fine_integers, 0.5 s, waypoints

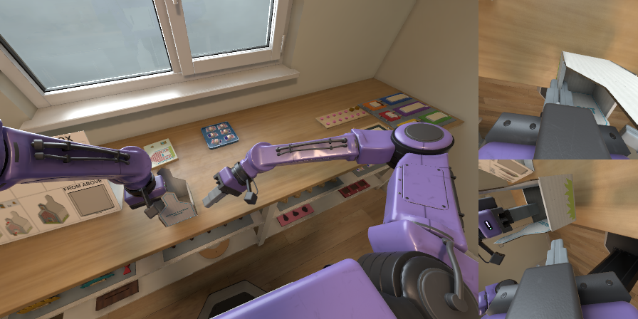R 396 -19 136, -7 82 -57, 4 -57 -82, 0. L 439 130 108, 0 1 -100, 8 -100 -1, 6. Base. Head -19 49. Camera 124 -26 622, 62 -21 -75, -33 -95 0
39606,-1926,13597,-21797,-907,567,0,43930,12980,10847,-31302,-1314,32,559,0,0,0,-3314,8524

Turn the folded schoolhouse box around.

39626,-1826,13620,-21798,-908,567,0,43934,12986,10847,-31260,-1199,-13,0,645,31,1026,-3314,8524
